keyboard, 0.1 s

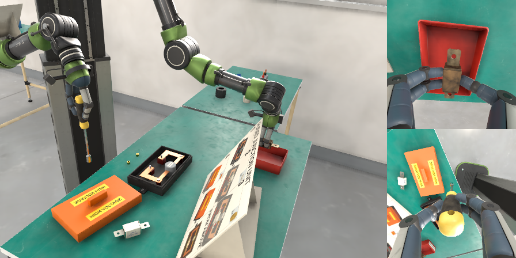R -304 419 811, 0 100 0, -70 0 71, 22, tips 0 -21 145, 12 16 146, -12 20 145. L 313 611 997, 0 100 0, 46 0 89, 23, tips 0 20 129, 12 -20 130, -12 -20 130. Base. Camera 685, 3 49 87, 100 -6 0

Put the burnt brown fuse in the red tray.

R> x15 L> a1 f9 x15
